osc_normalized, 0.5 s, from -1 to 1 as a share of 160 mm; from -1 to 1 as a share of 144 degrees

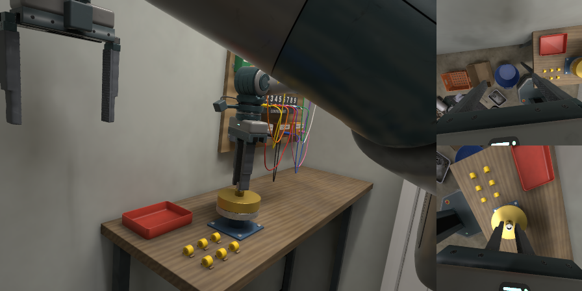R 523 -84 123, 0 0 -100, 86 -51 0, 31. L 588 330 292, 0 0 -100, 0 -100 0, 128. Base. Camera 125 545 349, 60 -78 -18, -78 -62 9

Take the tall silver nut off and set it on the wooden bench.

[0.000, 0.003, -0.004, -0.001, -0.001, -0.365, 0.52, 0.000, 0.000, 0.000, 0.000, 0.000, 0.000, -1.00, 0.000, 0.000, 0.000]
